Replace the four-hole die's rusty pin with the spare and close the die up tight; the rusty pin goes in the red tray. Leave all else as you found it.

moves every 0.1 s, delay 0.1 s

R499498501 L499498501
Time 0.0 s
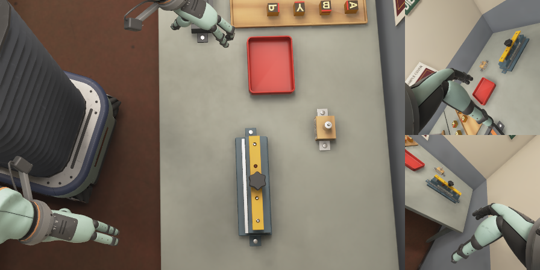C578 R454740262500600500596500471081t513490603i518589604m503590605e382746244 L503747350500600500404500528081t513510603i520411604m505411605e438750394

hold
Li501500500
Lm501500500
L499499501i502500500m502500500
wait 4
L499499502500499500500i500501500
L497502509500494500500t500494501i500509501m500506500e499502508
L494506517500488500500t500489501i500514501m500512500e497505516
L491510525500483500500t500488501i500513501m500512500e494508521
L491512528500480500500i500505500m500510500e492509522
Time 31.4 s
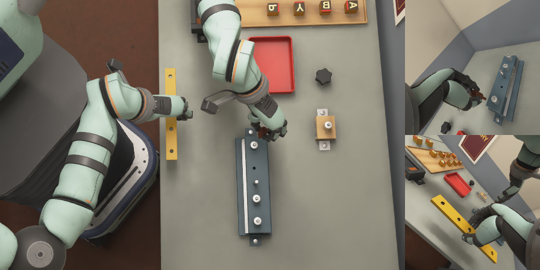C578 R487780320500600500600500502017t512524604i518554605m503554605e438720250 L533772312493598484414502551008t512471604i520450605m505450605e492742400

L508499552492492504500t501488496m500507497
L508500552493492503500t501489497i498506498m500506498
L508503551493493503500t501490497i498505498m500505498
L507507547492493504500t501491497
L506512541492492504500t501492498i499504499m500504498
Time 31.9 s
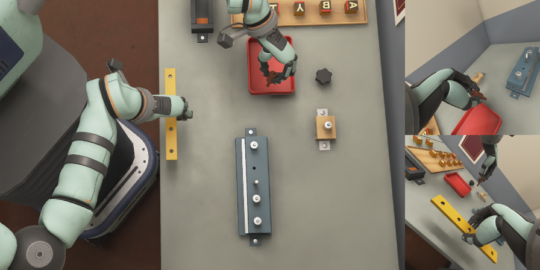C578 R487780320500600500600500502017t512524604i518554605m503554605e438720250 L538773340489594468408503539008t512471604i520450605m505450605e478731423

L503518528492492504500t501493498
L500524514493493503500t501494498i499503499
L499523504495495502500m500503499
L499518500496496502500t501494498
L498511500
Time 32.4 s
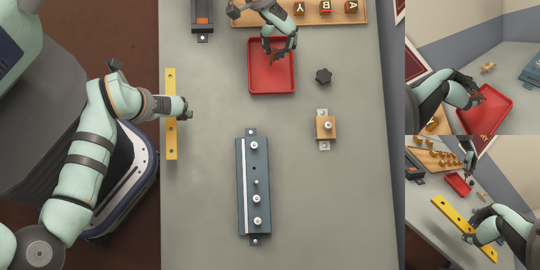C578 R487780320500600500600500502017t512524604i518554605m503554605e438720250 L541784353488588453404501526009t513472604i520450605m505450605e468733427

L498504500t501492497i500504498m500504498
Lt501491497i499505498m500505498
Lt501490497
Lt501487496i499507498m500507497
L499502500t501485495i499508498
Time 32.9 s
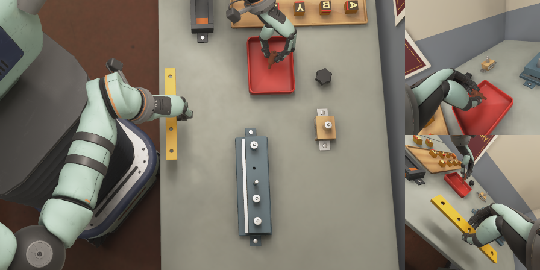C578 R487780320500600500600500502017t512524604i518554605m503554605e438720250 L541787353488587452403500524009t513472604i520450605m505450605e467735426

L499510500
L499515499t501487496i498507498
L499514499t501489497i498506498m500506498
L498510500t501494499i499503499m500503499
L498504500t500499500i501500500m500501500e497506497
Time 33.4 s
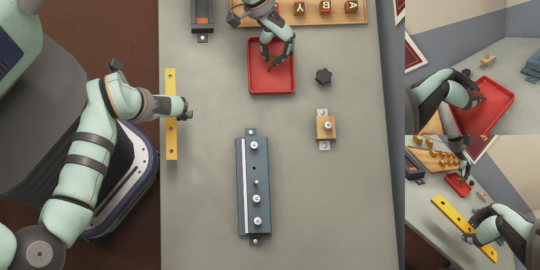C578 R487780320500600500600500502017t512524604i518554605m503554605e438720250 L541793353488587452403500525008t513471604i520450605m505450605e467738424

L499495500t500500499i501499500m500499500
L498486500t500501500i500498500m500498500
L501478496503503498500t500499499i500501499m500500499
L506472490508507496500t500499500i499500500
L513474480511510494500t500506500i500493500m500493500
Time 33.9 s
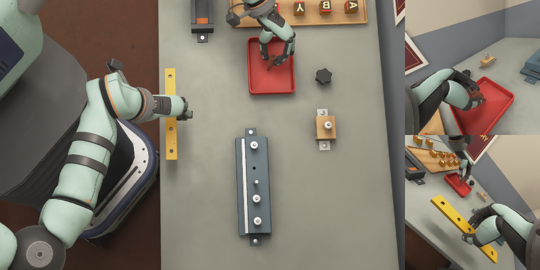C578 R487780320500600500600500502017t512524604i518554605m503554605e438720250 L541790352488588454404501526012t513473604i521449605m506448605e468737424

L521482469512511494500t500512500i500487500m500487500
L528488461513511494500t500512500i500490500
L531492458513512494500t500506500m500495500
L531494457513512494500t500501500i499499500
L530496458512511494500
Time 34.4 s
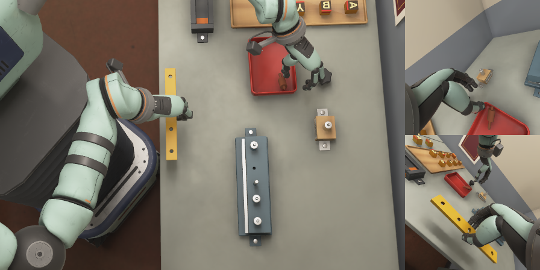C578 R487780320500600500600500502017t512524604i518554605m503554605e438720250 L554782336491597477411502546034t512484604i521438605m506437605e489735412

L527499461511510493500
L522504466511510493500
L515511476509508495500t500494500i500506500m500505500
Rt502518494m501493496 L507519487t500489500i500511500m500511500
L502521496t500495500i500502500m500502500
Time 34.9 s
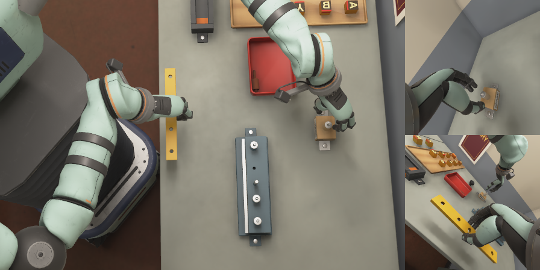C578 R487780320500600500600500502017t512524604i518554605m503554605e438720250 L569785317499600499422500563031t512482604i520439605m506439605e503736388

L499517500t502482495i499508498m499508497
Rt502519493i499488496 L498511500500500499500t500498500i500504500m500504500
Rt503521492i499487495m500492497 Lt500499500
Rt503522492 Lt500502501i500499500m500499501
Ri499486495 Lt502483493i499506497m500506496
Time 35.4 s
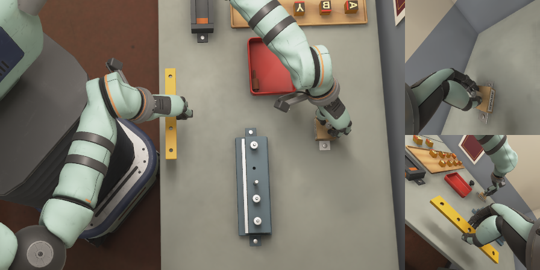C578 R487780320500600500600500502017t513524604i518553605m504554604e438720250 L569793316500600500422500563012t513473604i520448605m505448605e502739385

Rt502522492m501492497 Lt504470484i498514493m499513492
L498496500
L499491500t503472485i497516494m499515493
L499486500m499516492
Rt501521492i500487495m500493497 L498483500t503474486
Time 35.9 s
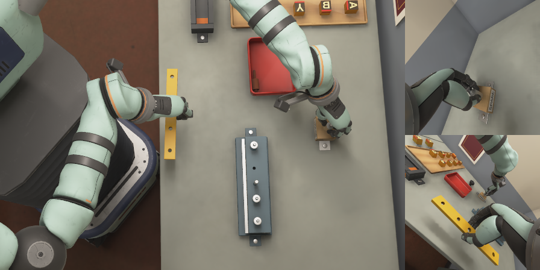C578 R487780320500600500600500502016t513525604i517554605m504554605e438720250 L569792316500600500422500563007t514468602i520449604m505449604e502739385

L498482499t502476488m501513493
L498481500t501481491i498515494m504505497
L494478498t501487495i498515495m502496503
L487476493t498492497i498514495m501494504
L478478487t496495498i498514496m501493504
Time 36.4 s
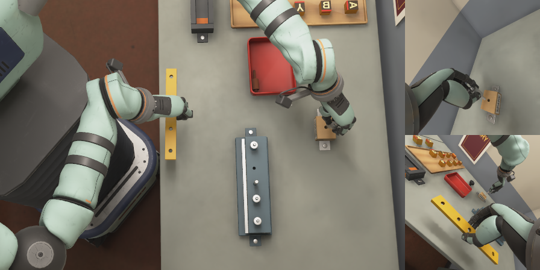C578 R487780320500600500600500502016t513525604i517554605m504554605e438720250 L569783315500600500422500563001t516464601i521443606m504458600e504736388

L467485481t496498499i497512496m501492504e496506499
L460492477t497500500i497511497m501491504e493512496
L458495476t499502501i497510497m501491504
L457498475
L456499475t500499500i497512496m501494503
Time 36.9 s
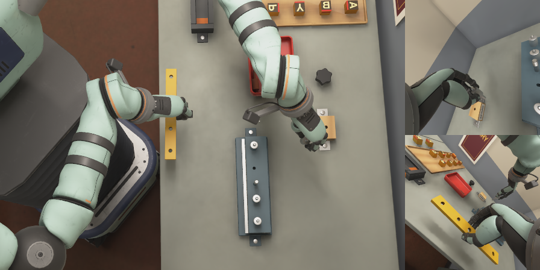C578 R487780320500600500600500502016t513525604i517554605m504554605e438720250 L551777305501600500422501563004t512466602i522444606m504454603e502739387

L460499477t501493498i497514496m501502500
L465500480t502488496m500507497
L474503485t503487496i498510497
L484506491t504488496m500504498
L492505496t504490497i499508498m500502500
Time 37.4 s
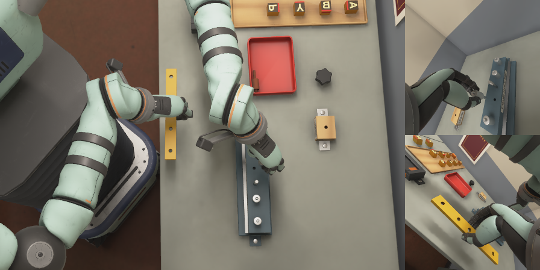C578 R487780320500600500600500502016t513525604i517554605m504554605e438720250 L532778294500600500422500563008t510470604i520450605m506450605e497746381

L497502499t504491498i499507498
L498499500t504492498i499507498m500501500
Lt503494498i498506498
Lt503496499i499504499
L499500501500500501500t503497499i499503499m500500499
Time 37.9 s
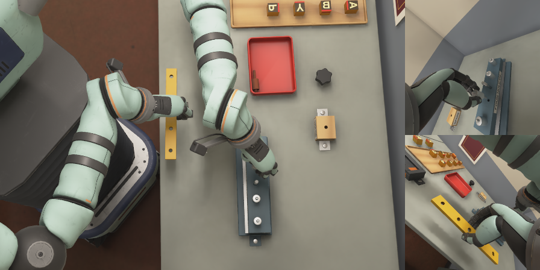C578 R487780320500600500600500502016t513525604i517554605m504554605e438720250 L530780293500600500422500563009t512471604i520449606m506450606e496747380

L500504502501500502500t503498500i500502499
L500506502t502498500m500499500
L500505501501500501500t501496499i499504499
L499504500t501493498i499505499m499502499
L498503499
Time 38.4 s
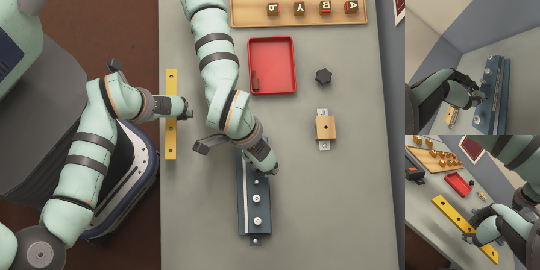C578 R487780320500600500600500502016t513525604i517554605m504554605e438720250 L530782294498600501422497563011t513472605i520448605m506449605e496747380

L498502500m500503499
hold
Lm500501500
Lt501495498
Lt501495499
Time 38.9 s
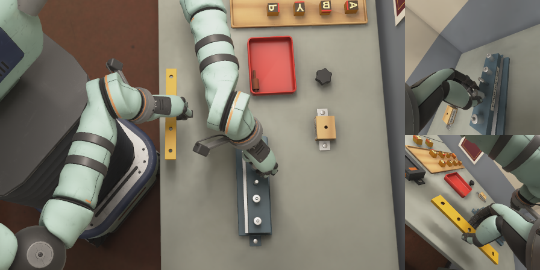C578 R487780320500600500600500502016t513525604i517554605m504554605e438720250 L530784294498600501422497563010t513471604i520448606m505451605e496748380

L498500500t501496499
L498503500t501495499
L499504500
L499505500t501495499m500500501
L498505499t501496499i499504499
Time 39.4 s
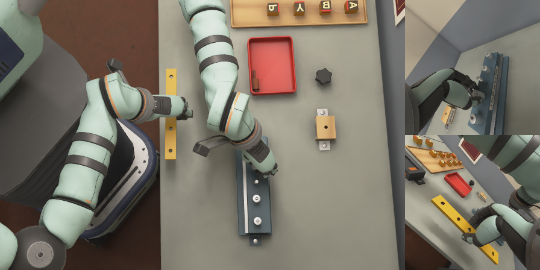C578 R487780320500600500600500502016t513525604i517554605m504554605e438720250 L530786294498600501422497563010t513472604i520448606m505451605e495748380

L498504499m500499500
L499502500t501498499i500502499
L499501500t500499500i500501500m500500499
L499499500t500501500i500499500m500499500
L499495500t500502500i500498500m500498500
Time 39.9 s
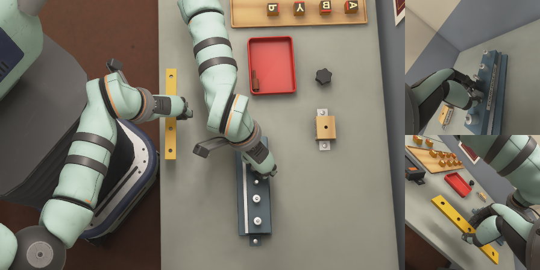C578 R487780320500600500600500502016t513525604i517554605m504554605e438720250 L530788294498600501422497563011t513472604i520448606m505450605e495749380

L499490500t500503500i500497500m500497500
L499484500t500503500i500497500m500497500
L500481502500499499500t500504500i500496500m500495500
L502479505500497499500t500509500i500492500m500490501
R502497497 L508482513500495500500t500514500i500487500m500486501
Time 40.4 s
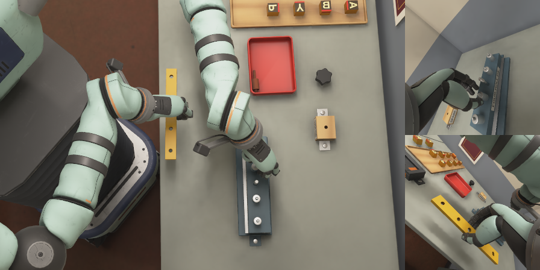C578 R487780320500600500600500502016t513525604i517554605m504554605e438720250 L530783294498600501422498563018t513476605i520444606m505446605e496748380

R508495492e502493497 L516489523500494500500t500514500i500487499m500486500
R515492487e502490494 L523495532500493500500
R523490481e501490491 L528498538500492499500
R529490475501500500500e501489490 L530500542500491499500
R533492471501499500500e500489490 L530501542500491499500
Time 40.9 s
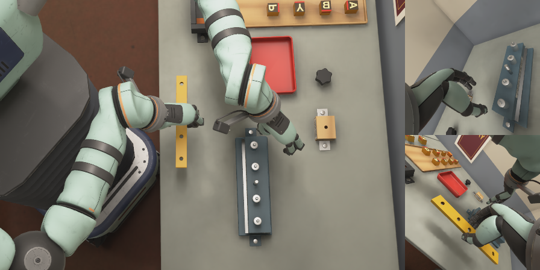C578 R494778314500600500600500502016t513525604i517554605m504554605e439716248 L541778308498600500415498553049t513491605i520430605m505430605e497743390

R536493469501499499500e501491494 L530500541500491499500
R537495468501499499500e501493497 L530500541501491499500
R537497469e502496503 L530502542501491499500
R537497469501499499500t500521492m500493498e505497508 L530506542500491499500
R534499471 L526511536500491499500
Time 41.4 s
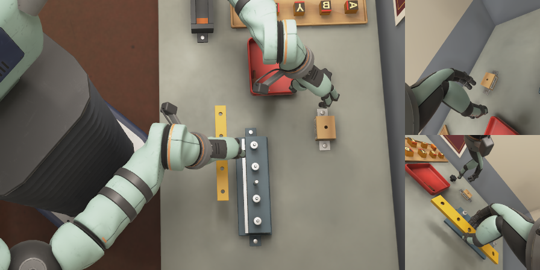C578 R515776297500600502600500504016t513525604i517554605m504554605e439712245 L559780331499600500407499537050t513492605i520429605m505429605e496737401

R530501475 L520518528500491499500
R522503481 L512519518500492499500
R512506489501500500500t503520493i500487496 L504516508500494499500
R504505495t503519493i500488496 L499510502
L498503500
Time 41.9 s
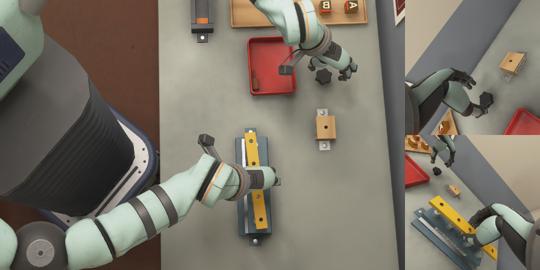C578 R530778285499600503600500505017t511525604i518554605m503555606e441713252 L570789344500600499403500523050t513492605i520429605m505429605e494738402

R498499500t503518494 L498499499500499500500
hold
hold
R497501501497501499500t503517494i499489496m500493497 L499503500t500499500i500501500
R497503501496503499500 L499508500501500499500t500491499i499505500m500504499
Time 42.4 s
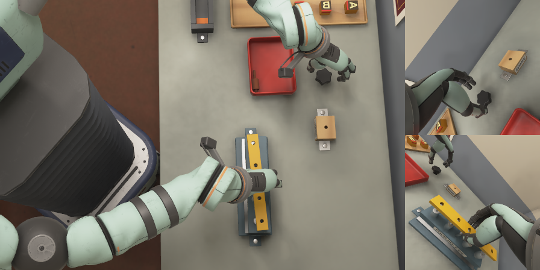C578 R530779285500600504600500505017t512525604i518554605m503555606e442714253 L569791344500600500402500521050t513492605i520429605m505429605e494739402

R497503501 L498510500t500497500i500503500m500502500
R498503501499501500500t502518494 L498510500500499500500t500494499i499504500m500503500
R498501500t502520493i499488496 L499509500t501482497i499510499m500509499
Ri499487496 L499507500t500496500i500505500m500504500
Lt500498501i500504501m500508501
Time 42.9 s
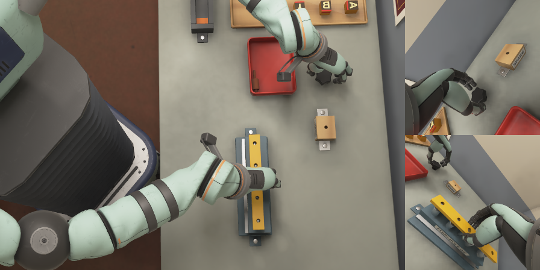C578 R530782285500600500600500502017t512525604i517554605m503554605e442715256 L570797344500600500402500521036t513483604i520435605m505434605e493741400

Rm501493497 L498500500t500496500i500503500m500502500
Lt502477493i499511498m500509497
Lt504463483i498517495m500515494
Rt502518494i500488496 Lt505461480i498519494m499517493
Lt505461480i498522493m499520492
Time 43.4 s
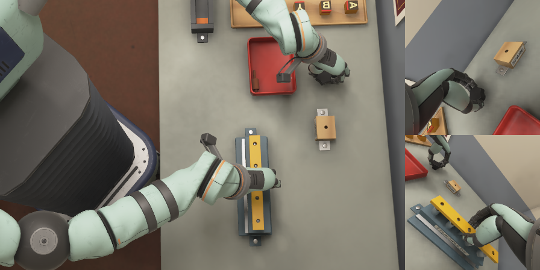C578 R530782285500600500600500502017t512525604i517554605m504554605e442715256 L569798344500600500402500521027t513478604i520439605m505438605e493742399

hold
R497497500 Lt505464482i498521493m500519493
Rm500494498 Lt504467485i498519494m500517494
Lt503470487i499517495m500515495
Lt503473489i499515496m500514496
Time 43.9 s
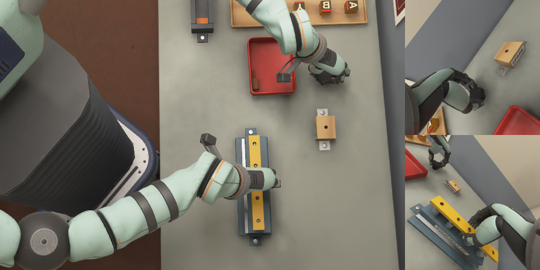C578 R530782285500600500600500502017t512525604i517554605m504555605e442715255 L570798344500600500402500521027t513478604i519439605m505439604e492742399

Rt502517494 Lt503474490m500513496
R498498500501500500500 L498495499t503476491i498513497m500512496
R498500500502500500500 L498490499t502477492
R498501500502500500500 L499483500m499511497
R499501500 L499475500t502478492i499513497
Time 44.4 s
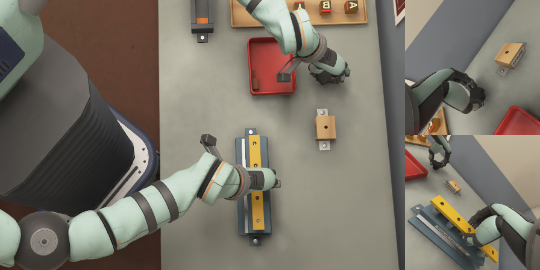C578 R530782285500600501600500502017t512525604i517554605m504555605e441715255 L569797344500600500402500521028t513478604i519439605m506438605e493741400

R498501500t501509498i500494498m500496499 L498472500
R498500500t500501500i500500501m500500501 L498473500t502477492
R498499500t500499500i500501500m500501500 L499480500t503475491i499514497m500512496
Rt500499500i500502500m500502500 L499490500t503474491m500513496
Rt500498499i500502499m500502499
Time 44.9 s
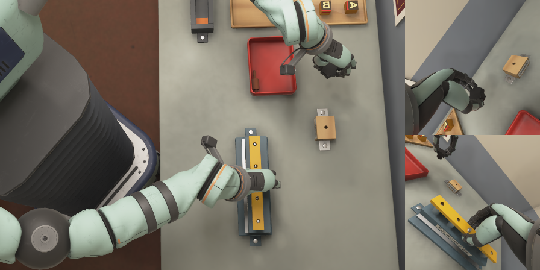C578 R530784285500600502600500502020t512523605i518555606m504556606e441716257 L569785344500600500402500521028t513478604i520438605m505438605e494737403

Rt500498500i500503500m500503500
Rt500493500i500506500m500506500
R498499500m500505500 Lt502476491m500512496
hold
Rt501498500
